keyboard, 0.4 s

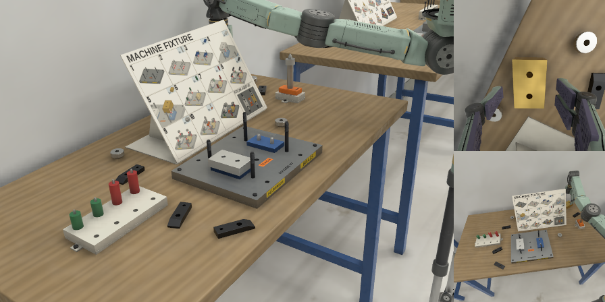R -48 509 1619, 0 100 -1, 99 0 -13, 78. Base. Camera 581, -3 45 89, 100 6 0

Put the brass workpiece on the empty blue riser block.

> f35 w1 x40
